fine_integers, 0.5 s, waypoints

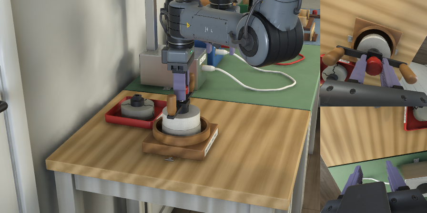R 277 -285 186, 0 0 -100, 100 1 0, 56. L 317 -41 144, 0 0 -100, -10 99 0, 33. Base. Camera -62 1144 647, 32 -86 -40, -94 -34 -3
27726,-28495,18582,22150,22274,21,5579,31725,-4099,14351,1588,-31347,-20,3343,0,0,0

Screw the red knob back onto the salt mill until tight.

27792,-28568,18620,22178,22250,48,5579,31989,-4215,14143,-15872,-27089,1,10,3,-3,-1
